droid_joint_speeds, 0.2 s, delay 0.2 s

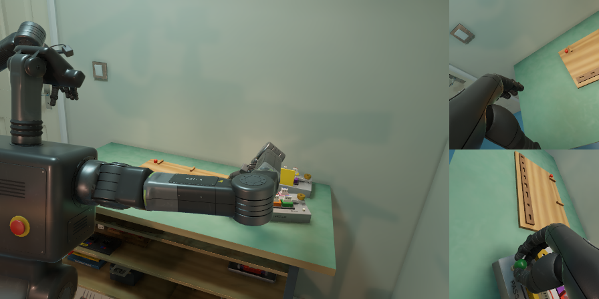R joints 62 98 -53 92 128 -70 -64, 394 -502 73, 0 0 -100, 60 80 0, 8, tips 15 35 124, 24 58 125, 6 58 125, -10 43 56, -21 42 51. L joints 132 36 -62 111 96 -115 75, 386 124 361, 0 0 -100, -100 0 0, 96, tips 15 12 123, 21 -106 124, 4 -106 125, -13 -107 122, -28 -104 102. Torso joints 175. Base. Camera -558 -544 598, 93 10 -34, 14 -99 9

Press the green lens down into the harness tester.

[-0.03, -0.03, -0.10, -0.11, 0.19, 0.03, -0.16, 1.00, 0.000, 0.000, 0.000, 0.000, 0.000, 0.000, 0.000, 0.000, 0.000, 0.000, 0.000, 0.000, 0.000, 0.000, 0.000, 0.00, 0.00, 0.00, 0.00, 0.00, 0.00, 0.00, 0.00, 0.000, 0.000, 0.000, 0.000, 0.000, 0.000, 0.000, 0.000, 0.000, 0.000, 0.000, 0.000, 0.000, 0.000, 0.000, 0.000, 0.000, 0.000, 0.00]
